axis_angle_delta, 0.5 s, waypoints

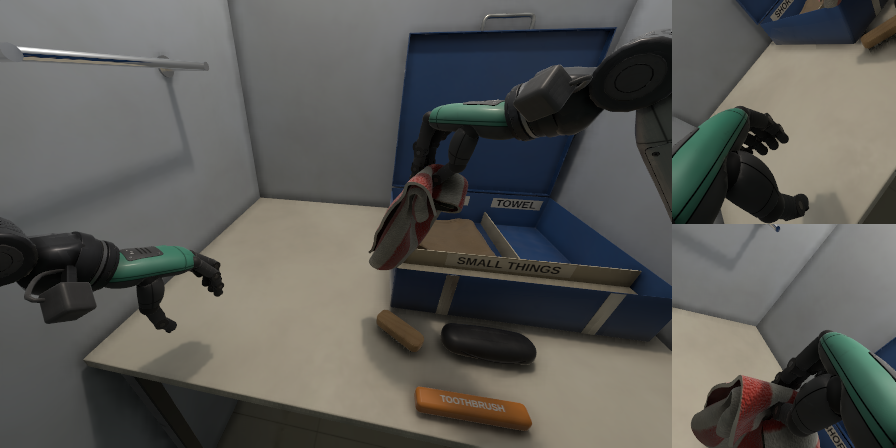R 582 -130 318, 34 25 -91, 73 53 42, 6, tips 11 28 124, 22 49 125, 4 51 128, -13 48 123, -28 86 110. L 492 227 133, 11 -6 -99, -82 56 -13, 62, tips 15 -8 124, 21 -85 126, 4 -86 125, -13 -86 122, -28 -88 109. Base. Head 0 15. Camera 213 0 444, 87 0 -50, 0 -100 0

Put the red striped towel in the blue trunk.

right position: 2.3 -5.5 0.0; rotation: 0.07 -0.15 -0.99 6.4; gripper: 0.0; thumb: 0.9 3.7 -1.5; index: -0.3 -2.0 -1.0; middle: 0.1 -1.4 -0.8; ring: 0.0 -0.1 -0.1; little: 0.0 0.2 0.0
left position: 0.0 0.0 0.0; gripper: 6.3; thumb: 0.0 0.1 0.0; index: 0.0 0.0 0.0; middle: 0.0 0.0 0.0; ring: 0.0 0.1 0.0; little: 0.0 0.0 0.0
base: 0.0 0.0 0.0
